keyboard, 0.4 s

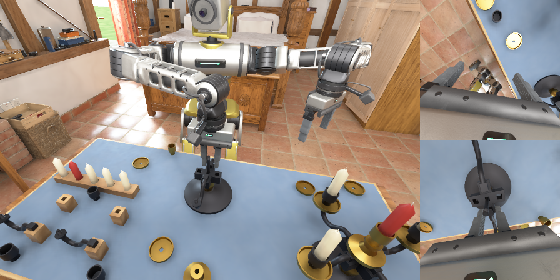R 7 372 409, 0 100 0, -97 0 23, 24. L 321 322 500, 0 100 0, -81 0 -59, 110. Base. Camera 488, 1 59 81, 100 -1 0

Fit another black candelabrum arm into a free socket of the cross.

R> a5 r30 w12
